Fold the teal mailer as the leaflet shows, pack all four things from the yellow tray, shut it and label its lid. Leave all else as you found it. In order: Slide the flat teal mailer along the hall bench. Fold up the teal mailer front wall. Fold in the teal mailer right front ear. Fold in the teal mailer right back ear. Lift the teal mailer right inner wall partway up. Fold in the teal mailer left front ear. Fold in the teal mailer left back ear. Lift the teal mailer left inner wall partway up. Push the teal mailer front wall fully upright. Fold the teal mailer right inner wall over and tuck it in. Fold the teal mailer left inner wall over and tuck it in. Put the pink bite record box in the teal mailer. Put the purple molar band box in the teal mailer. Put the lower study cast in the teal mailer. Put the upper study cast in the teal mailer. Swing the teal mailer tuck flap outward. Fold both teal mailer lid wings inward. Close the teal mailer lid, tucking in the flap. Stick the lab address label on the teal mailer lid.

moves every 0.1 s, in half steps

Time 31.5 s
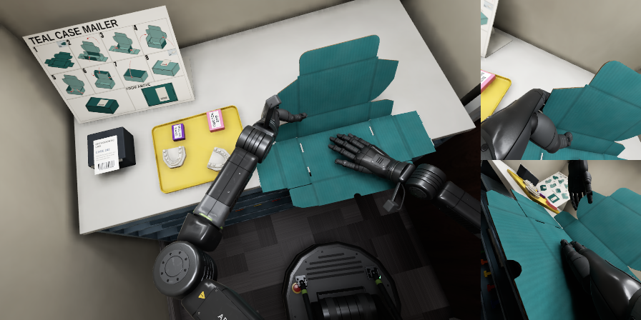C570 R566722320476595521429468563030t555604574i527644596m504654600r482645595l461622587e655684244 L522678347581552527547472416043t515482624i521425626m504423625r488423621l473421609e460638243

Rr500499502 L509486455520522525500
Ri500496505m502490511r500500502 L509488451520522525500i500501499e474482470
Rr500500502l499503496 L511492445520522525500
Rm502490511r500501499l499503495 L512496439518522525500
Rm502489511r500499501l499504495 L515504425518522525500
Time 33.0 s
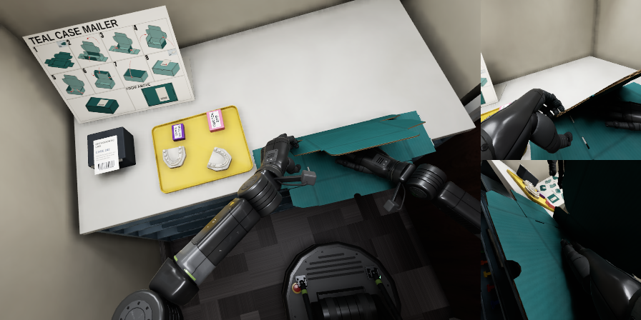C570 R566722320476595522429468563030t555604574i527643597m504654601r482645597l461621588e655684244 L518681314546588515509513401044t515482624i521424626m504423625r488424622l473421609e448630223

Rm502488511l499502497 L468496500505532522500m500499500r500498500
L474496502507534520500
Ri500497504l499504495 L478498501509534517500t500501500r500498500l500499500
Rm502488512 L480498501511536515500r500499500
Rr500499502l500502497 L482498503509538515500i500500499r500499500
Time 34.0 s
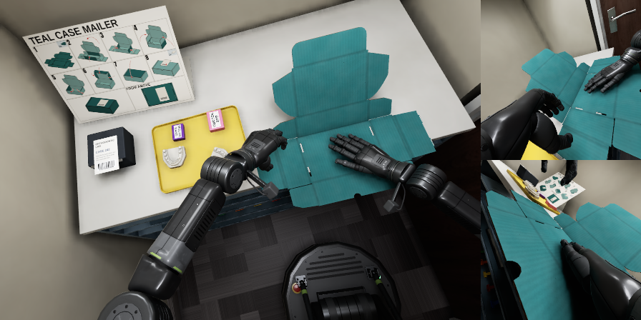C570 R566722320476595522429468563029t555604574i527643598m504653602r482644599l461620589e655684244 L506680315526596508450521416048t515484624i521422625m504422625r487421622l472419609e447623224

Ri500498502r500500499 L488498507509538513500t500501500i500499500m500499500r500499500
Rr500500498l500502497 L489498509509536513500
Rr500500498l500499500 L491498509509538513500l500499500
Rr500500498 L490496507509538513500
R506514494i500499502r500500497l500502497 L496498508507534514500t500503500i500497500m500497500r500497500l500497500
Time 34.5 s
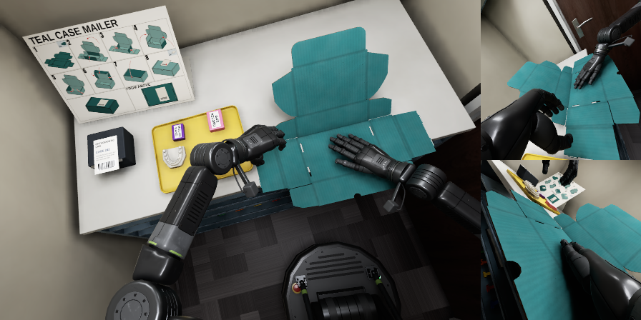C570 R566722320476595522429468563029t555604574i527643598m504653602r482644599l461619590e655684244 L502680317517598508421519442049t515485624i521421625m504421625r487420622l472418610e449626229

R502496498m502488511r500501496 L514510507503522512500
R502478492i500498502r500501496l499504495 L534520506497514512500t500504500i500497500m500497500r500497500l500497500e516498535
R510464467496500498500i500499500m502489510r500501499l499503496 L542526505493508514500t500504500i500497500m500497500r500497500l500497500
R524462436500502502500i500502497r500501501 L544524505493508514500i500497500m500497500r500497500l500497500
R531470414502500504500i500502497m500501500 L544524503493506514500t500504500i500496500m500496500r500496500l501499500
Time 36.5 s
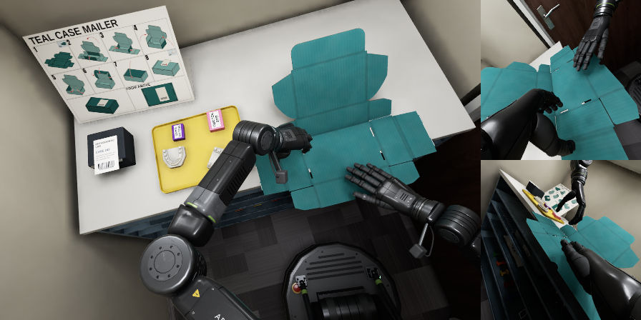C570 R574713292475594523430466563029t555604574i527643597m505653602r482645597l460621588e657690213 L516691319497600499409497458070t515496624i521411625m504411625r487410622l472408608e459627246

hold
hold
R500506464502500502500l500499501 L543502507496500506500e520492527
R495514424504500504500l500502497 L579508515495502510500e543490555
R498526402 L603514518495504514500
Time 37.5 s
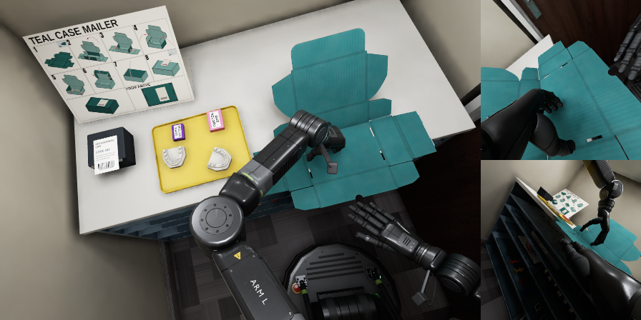C570 R575725266472593525431463562029t555604574i527643597m505653602r482645597l461621588e661684186 L541703323484599493410483461070t515496624i521411625m504411625r487410622l472408608e477630263

L496536498
R500504502 L492526498
R498526508 Lm500499500
R497546516
R492538535 L492520498i499498500
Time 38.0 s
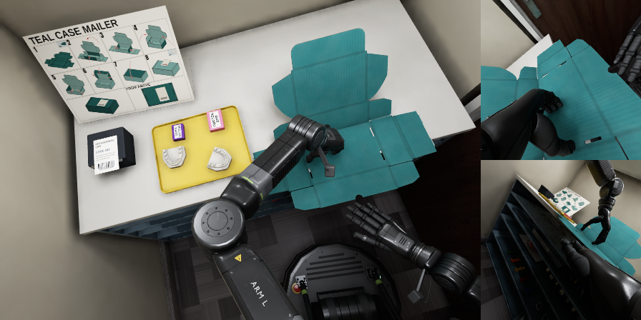C570 R575731268472593525431463562029t555604574i527643597m505653602r482645597l461621588e661685188 L541705323486599495409485461069t515496624i521412625m504412625r487410622l472408608e478633262

R489510547
R490470539 Lm500498500
R495444520e490504507 Lm500498501
R499430512498500498500e488502499
R497428516496500496500m499501499 Li499497501m500498501
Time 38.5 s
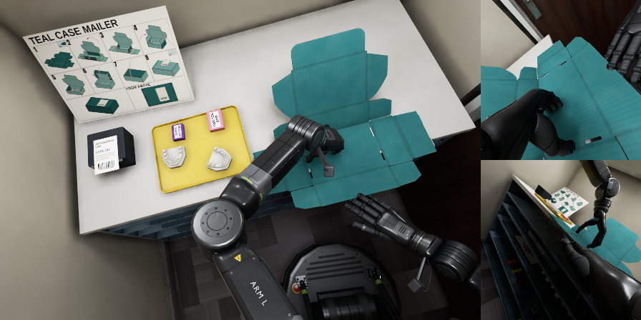C570 R573722274473594523430465562028t555604574i527643597m506651604r483643600l461621588e658687193 L541705323487599495409486461070t515496624i521412625m504411625r487410622l472408608e477633262

R494426528496500494500 Lm500498501
R490432541498500496500m498503497r500503496
R489444555498500496500m499502498r499504495l499503496 Li499497500m500497501
R486458563498500496500m499502498
R484472569498500496500m499503497r499507492
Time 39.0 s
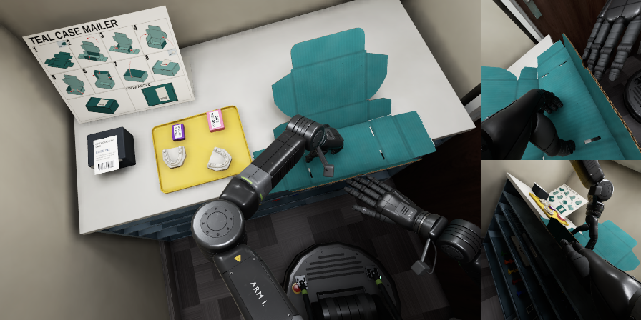C570 R571709284478595520429470563029t555604574i527643597m504653603r484639603l460621587e652691205 L541705324487599495409486461070t515496624i521411626m504411625r487410622l472408608e477633262

R484486571498500496500m499503497r498509491l500499500e481508583
R484502569496500496500m500501499r498509490e495502584 Li499497499
R490512559496502496500m500499501r496507492l500499501e498498568 Lm500498500
R503488524r496502497l499504495e506496530
R523456487500500500500r495503495e520496497 Li499497500
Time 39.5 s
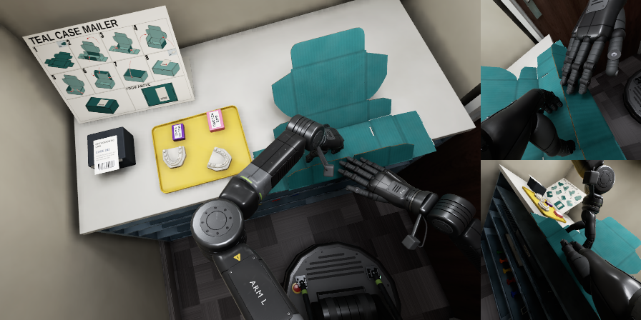C570 R570707295480596518428473564030t555604574i527643597m505654602r482647595l461619589e650691221 L541705324487599495409486461070t515496624i521411625m504411625r487410622l472408608e477633262

R551438485500496500500 Li499496500
R572438506500494500500m499500500r500499501
R578432525498492498500r502497504 Lm501498501
R566426536496488496500r502496505
R545424553496486494500 Li499497501
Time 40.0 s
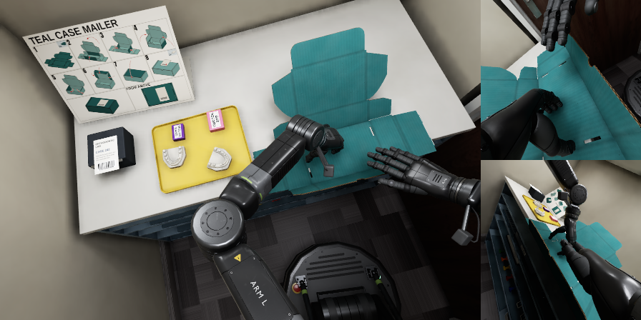C570 R586690298480597516423475558030t555604574i527643597m504654602r482645597l460621588e664686228 L541705324487599495409486461070t515496624i521411625m504410625r487410622l472408608e477633262

R528426570496486494500 Lm501498502
R513430581496488494500
R505438580496488496500
R499458554496492498500
R499482524498496498500
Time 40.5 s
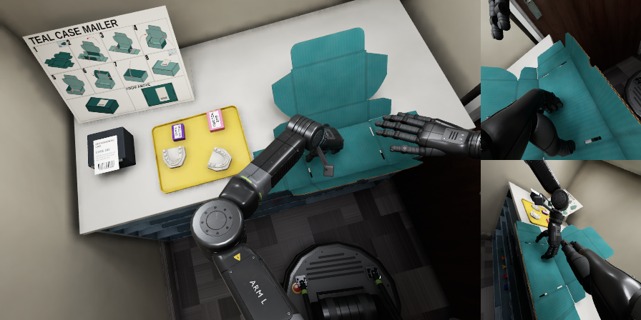C570 R589676314482598511417479552030t555604574i527643597m504654602r482645597l460621588e664676252 L541705324487599495409486461070t515496624i521412626m504411626r487410622l472408608e477633262

Li499495499
R500500500 Lm500497500
hold
hold
Rl500499501
R498502502l500502497
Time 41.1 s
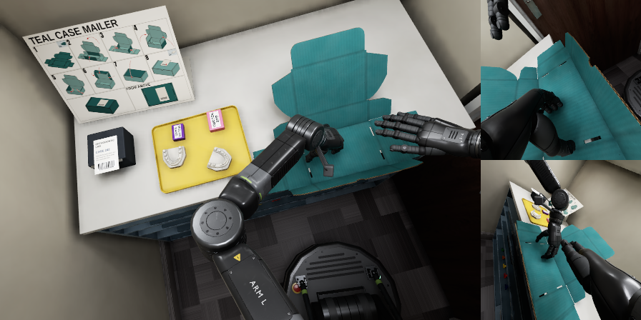C570 R589676314483598511417480551030t555604574i527643597m504654602r482645597l461620589e664676253 L541705324487599495409486461070t515496624i521411625m504410625r487410622l472408608e477633262

R496502504
hold
Li499495499m499498501
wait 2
Rt503498501i500499502m500499501l499500500 Li499495500
Rt519481512i498491511m500493507r501498502l500500499
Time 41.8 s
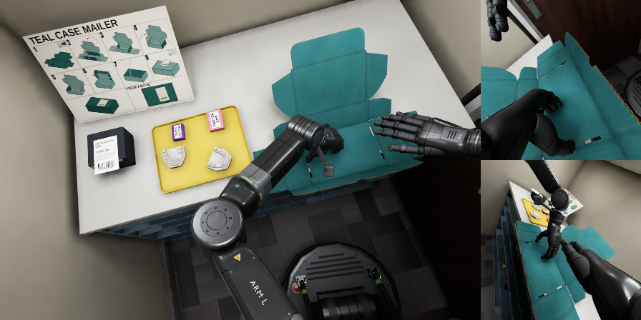C570 R588676314483598511417480551030t556604574i527643597m504653602r482645597l461621588e664676253 L541705324487599495409486461070t515496624i521411625m504410625r487410622l472408608e477633262

Rt521452530i496478520m500479516r502489511l501499501
Rt500424544i495469523m500467519r503481516l505494506
Rt456411539i497477515m500466515r504468520l509489510
Rt446430521i498483508m500477508l509488509
Rt459458504m500486503r502483507l506492506 Li500495500
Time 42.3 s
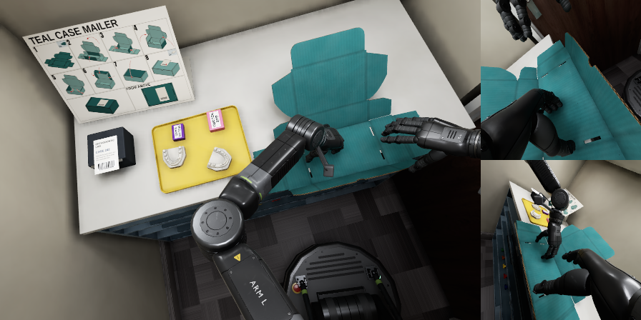C570 R588676314483598511417480551091t538506626i522610622m504613625r487614619l470608600e664676253 L541705324487599495409486461070t515496624i521411625m504410625r487410622l472408608e477633262

Rt482481497
Rt489493498 Lm500499502
hold
R502504498t496502500i500498501m500497500r500497500l500499501
R506508494500498500500e501508486 Li500494500
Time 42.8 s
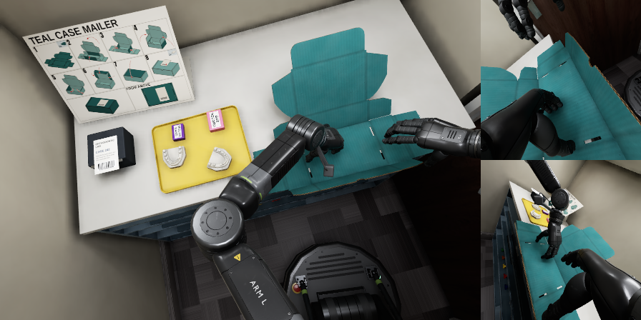C570 R588676314483598511417480551096t515489623i521606624m504606625r487606621l472604602e664676253 L541705324487599495409486461070t515496624i521411625m504411625r487410622l472408608e477633262

R509514491t500504501i500495501m500495500r500495500l500497502e505508482
R509514491500496500500t499506501i500495501m499500500
R509516491t500515503i500492502m500498501r500495500l500496502
R507514492500498500500t500503500i500497500m500495500l500498501 Lm499498501
R507516492500498500500t500502500i500497500m500496500r500494500l500497501
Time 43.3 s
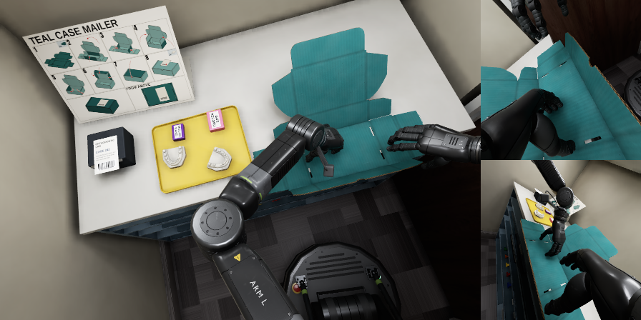C570 R591680311482598511416479550084t515500626i521597626m504601626r487599621l472599605e666678249 L541705324487599495409486461070t515496624i521411626m504411626r487410622l472408608e477633262

R510516493500496500500i500499499m500496500l500499501 Li500493499
R510518493t500503500i500497500m500496500r500495500l500495502
R510518493500496500500i500497500m500496500
R508518494i500496500m500496500r500495500l501494502
R508520496500498500500t500502500m500495500
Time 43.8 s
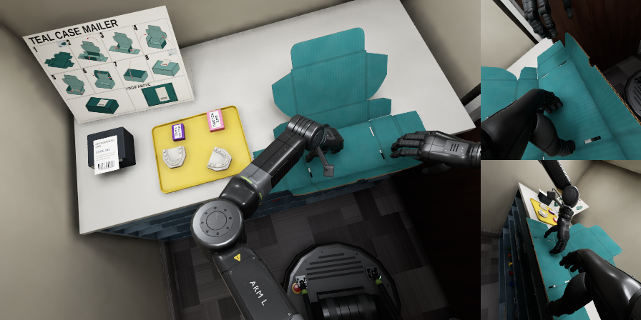C570 R593684309482598511414479547078t515501625i521593626m504595626r487593621l472593607e669678244 L541705324487599495409486461070t515496624i521411626m504410625r487410622l472408608e477633262

R508526496498496500500t500502500i500497500r500494500l500496502
R510534495498494500500i500497500m500495500
R508548500500494500500t500502500i500497500m500495500
R503562512500494500500i500497500
R496562526500494500500t500502500 Li500493499
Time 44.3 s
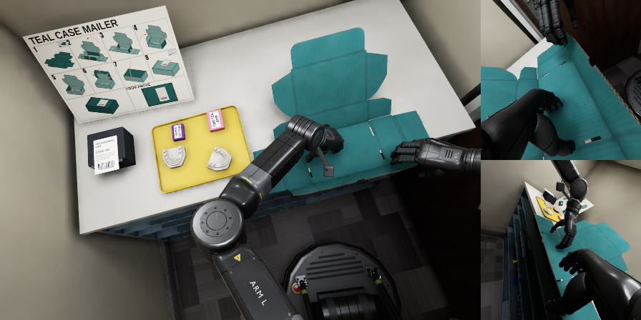C570 R595695308481598509412479543069t516504625i521588626m504587626r488587621l472589609e671679240 L541705324487599495409486461070t515496624i521411626m504410625r487410622l472408608e477633262

R491550543500496500500i500498500
R485524555t499502500
R482496561500498500500
R472476560t500502500i500499500m500499500r500497500l500496500
R457474551t500510500i500495500m500497500r500495500l500494500 Li500495499
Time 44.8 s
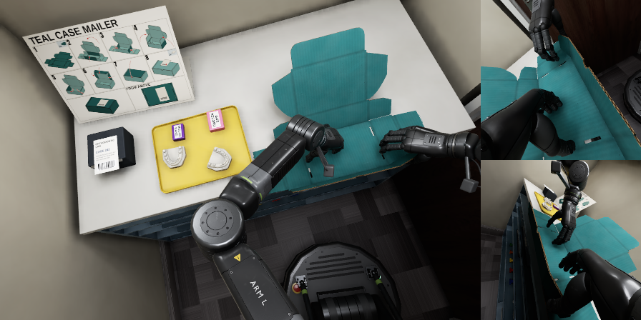C570 R591699321481598508411479541066t515505625i521586626m504586626r488586621l472588610e664678249 L541705324487599495409486461071t515496624i521410625m504411625r487410622l472408608e477633262

R442478534t501519499i500491500m500494499e446500539 Lm499498501
R433484514500502500500t501521498i500491499
R432492496500508500500t500496499i500505500m500503500r500504500l500505500 Li500496500
R437502480502516500500t499487500
R448514465502522500500t500483500
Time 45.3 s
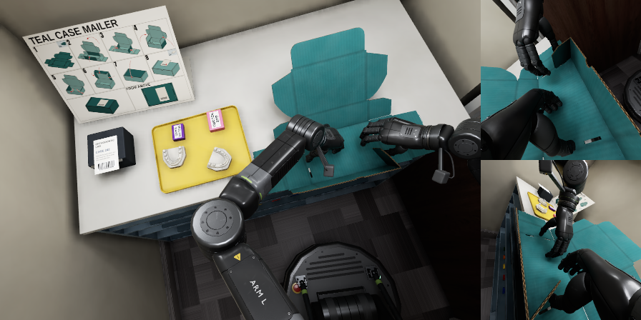C570 R576696324482598510413479545058t514512624i521584626m504585625r488585621l472588609e652680254 L541705324487599495409486461071t515496624i521409625m504411625r487410622l472408608e477633262

R461526456500524500500t501490500l501501500 Li500497500
R476526463500518500500
R489516481 Li500498501
Rt503500500 Li500499501
Rt504501500
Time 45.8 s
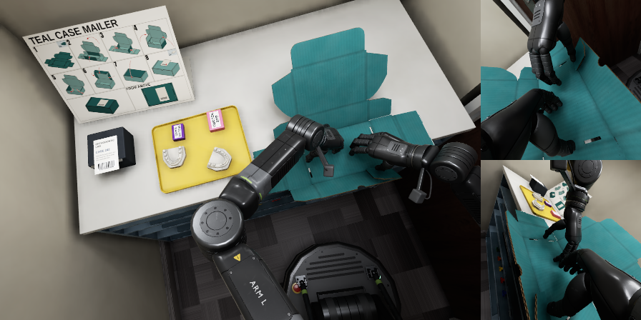C570 R570700317483598512419479555069t512502624i521586626m504586625r488586621l473589609e648685247 L541705324487599495409486461071t515496624i521409626m504411625r487410622l472408608e477633262

Rt505502500
R502496504498502500500t505503500 Li501499500m499497501
R511468523496504500500
R523434545494504498500t504502500 Li501500500
R538422564494506498500t501502500
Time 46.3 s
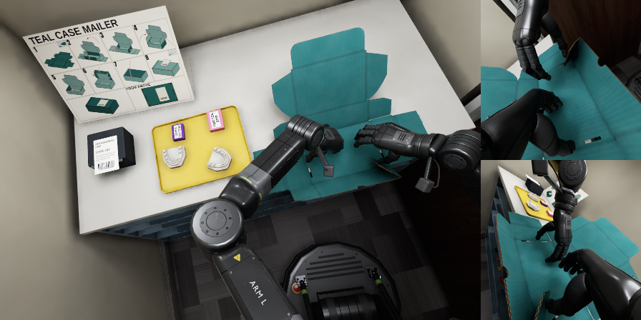C570 R573692322484598510420482558066t517506624i521586626m504586625r488586621l473589609e648682252 L541705324487599495409486461071t515496624i521409625m504411625r487410622l472408608e477633262

R546430569492508500500t499502501
R555444573494510502500t498501501 Li500501500
R561454574494512504500t498500500
R565474576494512504500
R569488580494514504500 Li500501500m499496501
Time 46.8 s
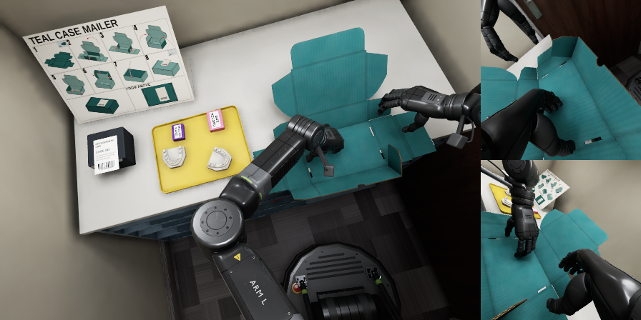C570 R588681341482598505426483566064t515507624i521586626m504586625r488586621l473589609e651673264 L541705324487599495409486461070t515496624i521410625m504412625r487410622l472408608e477633262

R569502580494512504500
R569512580494512504500
R559522581494512504500 Li500502501m499495501
R545532579494510502500
R520546567
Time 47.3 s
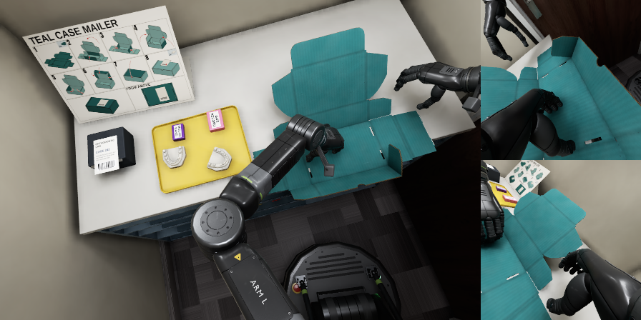C570 R602686360479598501433485573065t515507624i521586626m504586625r488586621l473589609e652665272 L541705324487599495409486461070t515496624i521410626m504411625r487410622l472408608e477633262

R497558548500502500500
R487566525 Li500502500
R489566511 Lm499494500
R492564498
R493556488
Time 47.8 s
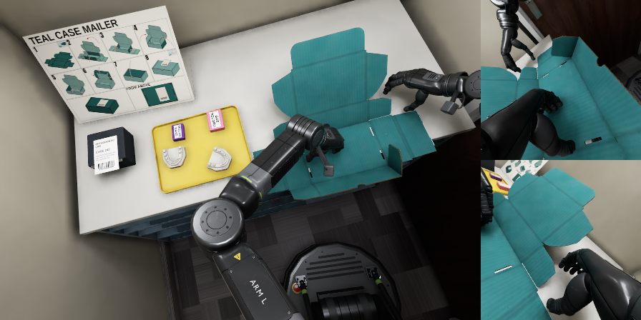C570 R600702365479598502434485573065t515507624i521586626m504586625r488586621l473589609e647664274 L541705324487599495409486461071t515496624i521410625m504411625r487410622l472408608e477633262

R496536472496500496500
R499516458492500494500 Lm499495501
R503500448492500494500 Li500503500
R500494440
R500484438502500502500
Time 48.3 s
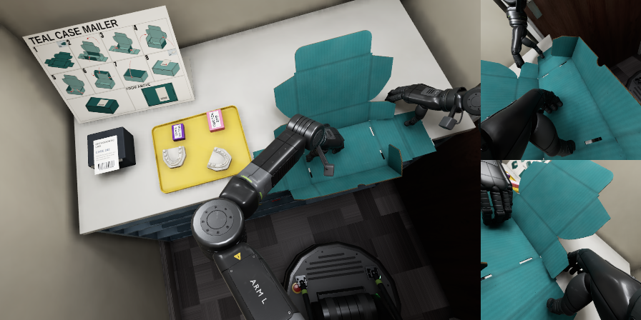C570 R601705353482598498434490574065t515507624i520587626m504586625r488586621l473589609e650671267 L541705324487599495409486461071t515496624i521410625m504411625r487410622l472408608e477633262

R494476438508500504500i501499500e523538447 Li499503501
R476474439508504500500 Li499503501m499494501
R458476442508510496500
R437484456507516492500
R428494470507520490500i501500499
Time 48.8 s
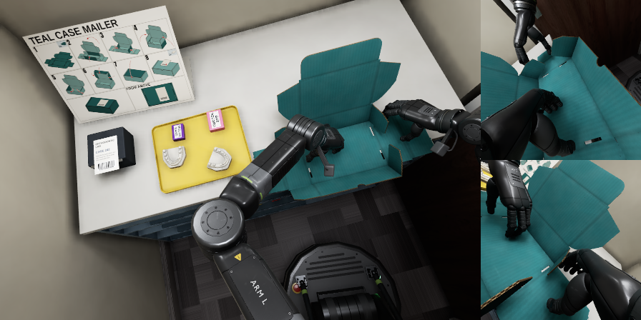C570 R592700340485599506440486579064t515507624i521586626m504586625r488586621l473589609e652679255 L541705324487599495409486461071t515496624i521410625m503411625r487410622l472408608e477633262

R421500487505520490500
R422508501506520492500e455500513 Lm500494501
R429518518506518494500e472484530 Li500504500
R445520525504514494500t500501500m500499500l500499500e484476539
R485482513496508494500i500501501e498476536
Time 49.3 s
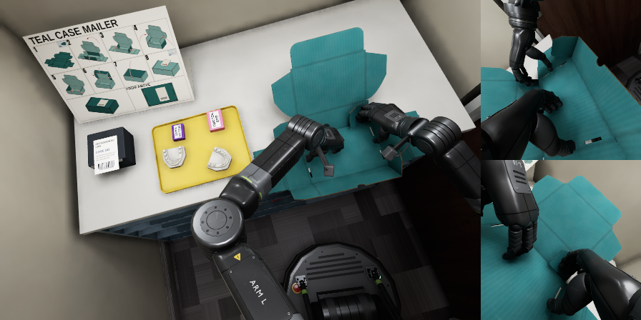C570 R576703342493599511452487587063t515507624i522585625m504586625r488586621l473588609e642678259 L541705324487599495409486461071t515496624i521410625m504411625r487410622l472408608e477633262

R522434495492506493500i500500501m499500500r500499500e514476533 Li499505501
R549410483493508490500t500501500m500499500
R557416478499512486500m500499500r500498500l500499500
R555432481505516478500t500506500i499498500 Li499505501
R549450483508520473500t500510500i499495500m500497500r500498500l500498500
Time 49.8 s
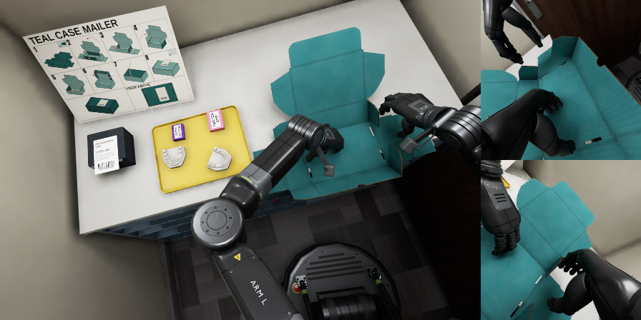C570 R588684338507599511460493591059t515511624i521584626m504585625r488585621l473587609e647674265 L541705324487599495409486461071t515496624i521410626m504410625r487410622l472408608e477633262

R547468481509526479500t500502500i500498500m500498500
R549482475507530490500t500503500i500498500m500498500r500498500l500498500 Li499505500m500495501
R546494473502532504500t500497500i501500500m500499500
R540500473501530518500i500499500m500498500l500499500 Li499506500
R535504476500528526500t500498500r500499500
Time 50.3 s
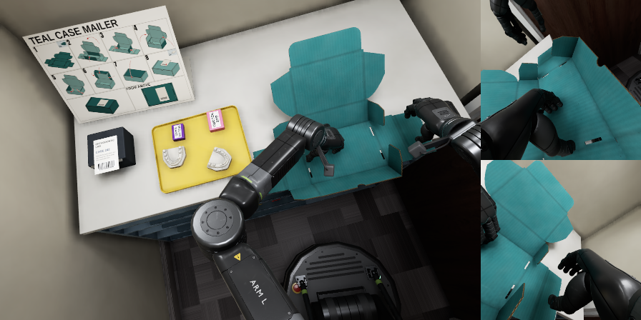C570 R599681332509599512485489598054t515513624i521581626m504582625r488583621l473584609e650676261 L541705324487599495409486461070t515496624i521411626m504411625r487410622l472408608e477633262

R527504476498526528500t499500500m500499500r500499500l500499500 Lm501495501
R523504479498524530500t500501500 Lm501494501
R519506479498522532500r500499500
R517506481498520532500i500499500m500499500
R515506481498520532500r500499500l500499500
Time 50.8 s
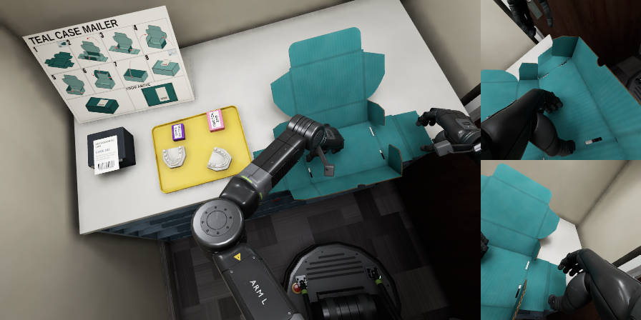C570 R603682326483598511508490599053t515513624i521581626m504581625r488581621l473583609e652682250 L541705324487599495409486460070t515496624i521411625m504411625r487410622l472408608e477633262

R513506483498520532500
R511506483496520534500t500501500
R511506483498518534500m500499500 Li499504500
R511506483498518534500i500499500r500499500
R509506483498516536500
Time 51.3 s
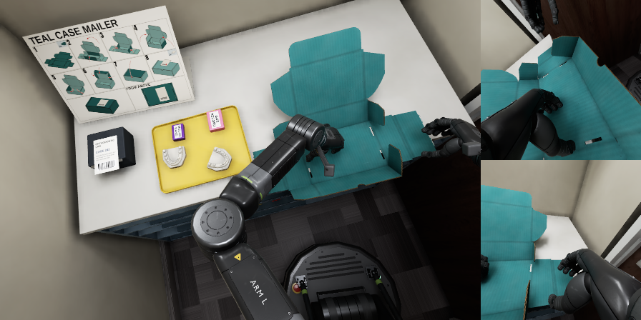C570 R606684322457589515526497596051t515514624i521580626m504580625r488580621l473582609e651688237 L541705324487599495409486460070t515496624i521412625m504410625r487410622l472408608e477633262

R507508486498516536500
R505508484498516536500e495512444 Li500503500m500495501
R505508486498516532500e505508452
R504504492499510522500e510502469
hold
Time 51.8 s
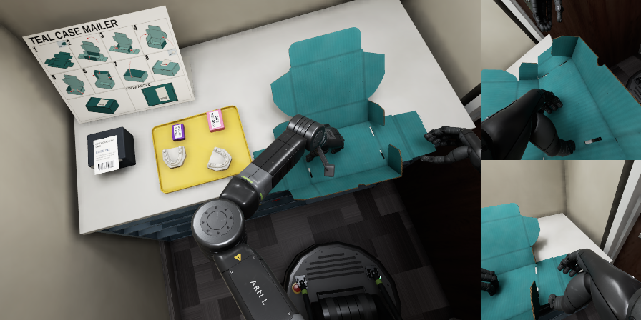C570 R606685319438576520537506593051t515514624i521579626m504580625r488580621l473582609e651691225 L541705324487599495409486460070t515496624i521412625m504410625r487410622l472408608e477633262

R498500500 Li500502501
hold
Lm500495502
R502504496496504506500t500501500i500499500m500499500r500499500l500499500
R507516484493512518500e498506462
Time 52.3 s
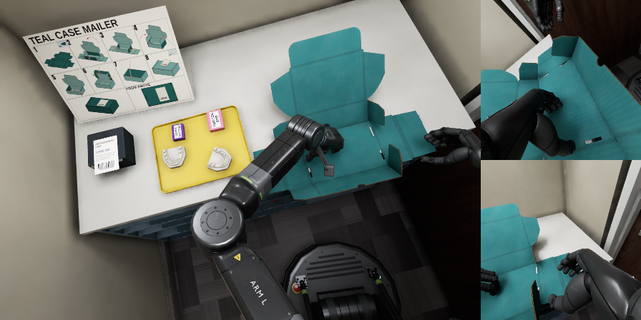C570 R606685318436574520538508592050t515514624i521579626m504579625r488580621l473582609e651691224 L541705324487599495409486460070t515496624i521412626m504410625r487410622l472408608e477633262

R511526475492518529500t500502500i500499500r500499500l500499500e508504441 Li500501500m500496501
R510530471492520533500t500507499i500496499m500498499e520500435
R510530473492520533500t500501500i500498500m500499500r500499500l500499500e514498437 Lm499496501
R511534475490520533500i500499500m500499500e504498438 Li501501500
R509536477490520533500t500498500m500499500r500498500l500499500e506494441
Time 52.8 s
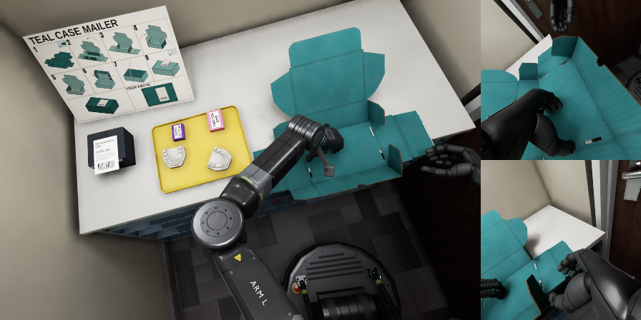C570 R608692312423558527548525584045t515517624i521577625m504578625r488579621l473581609e653691209 L541705324487599495409486460070t515496624i520412626m504410625r487410622l472408608e477633262

R509538479490520533500m500499500r500499500e515492447
R509538483490518531500r500499500l500499500e509492453 Li501500500
R507542486488518531500e503492458
R505548490486518533500e508490465 Lm499497501
R504554494486516533500e509492475
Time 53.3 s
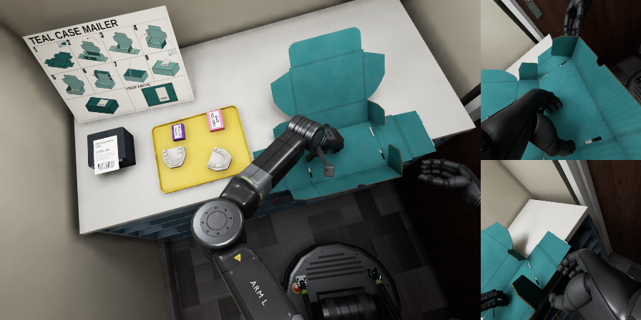C570 R610703307414535537551549571045t515517624i521577625m504577625r488577621l473579609e655689197 L541705324487599495409486460071t515496624i521411625m504410625r487410622l472408608e477633262

R500554506486514529500e500500492
R497550522487510523500e489506513
R491536543489508517500e482512537
R486520559e485512557
R486494561496502504500e502508562 Li502500500m500498501
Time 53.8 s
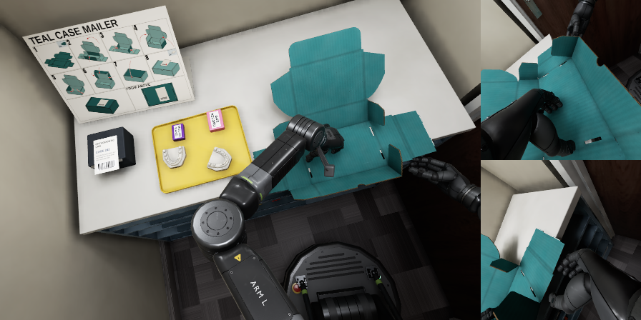C570 R608711316412525541546562563045t515517624i521577625m504577625r488577621l473579609e653690202 L541705324487599495409486460071t515496624i521411625m504410625r487410622l472408608e477633262

R491472549e511502553 Lm500498501
R494452526500500498500e508500534 Lm499498502
R492434506504500492500e501500516 Lm499498502
R486424493509498485500 Li501499501m499498502
R475422487513494479500 Lm499498502
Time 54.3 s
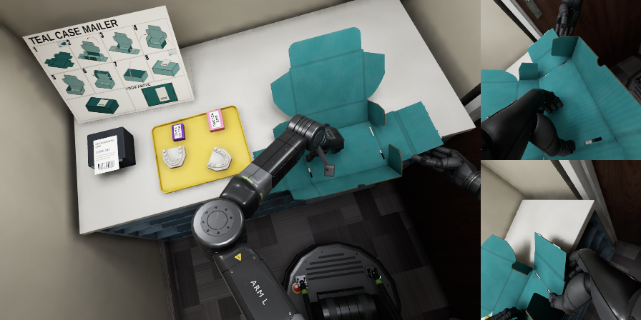C570 R606697320413529541550557565046t515517624i521579626m504577625r488577621l473579609e654690210 L541705324487599495409486460070t515496624i522412626m504410625r487410622l472408608e477633262

R461430488513494477500i500498500
R449438489511494477500i500497500e477506523 Li500498500
R435452488511494477500i501496500e490502531
R427468484513490475500e490502531
R421482483514488473500e488502531
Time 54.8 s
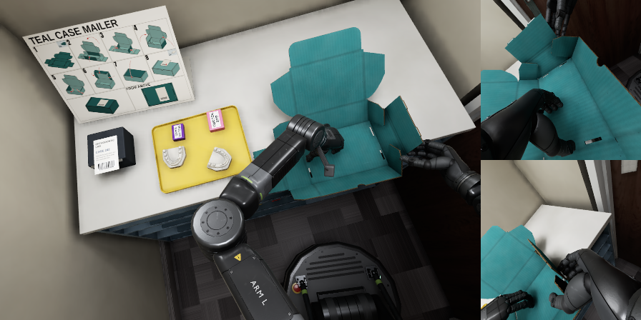C570 R592686316418543539556539573046t515517624i521577626m504577625r488577621l473579609e650691216 L541705324487599495409486460070t515496624i521412626m504410626r487410622l472408608e477633262

R419490481512486471500i500497499e490500537 Li500497499
R442494475515482475500e501498516
R488498465517480483500e533494478
R523502452519478489500i500501500m500498500
R537500450519476491500m500497500
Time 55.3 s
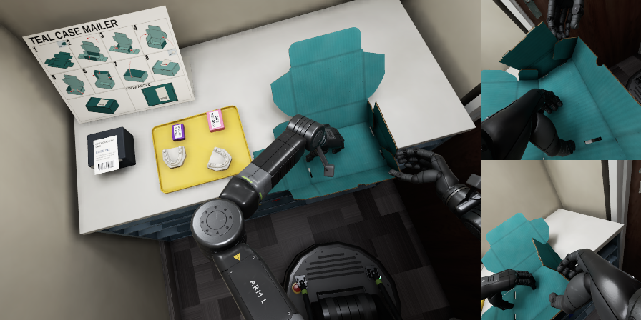C570 R586685307421551534548518586045t515517624i521576625m504577625r488577621l473579609e655690215 L541705324487599496409486461071t515496624i521410625m504410625r487410622l472408608e477633262

R530498462516480493500m500499500
R515498481
Lm500499501
Li500500501
hold
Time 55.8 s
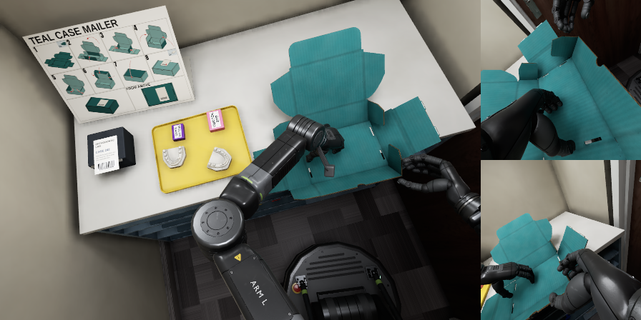C570 R589685303420551531543512590045t515517624i521576625m504576625r488577621l473579609e665687210 L541705324487599495409486460071t515496624i521409625m504410625r487410622l472408608e477633262

Li500501501
hold
R498498502500500498500t500498501i500503501m500503500r500502500l500502500 L494518494i500502500m500499501
R494488502499498490500 L494504498
R490474501497496480500t500498500i500503500m500503500r500503500l500503500 L494484500496500504500e500480506
R488468499496492474500t500497500i500504500m500504500r500504500l500504500 L490450497500498498500
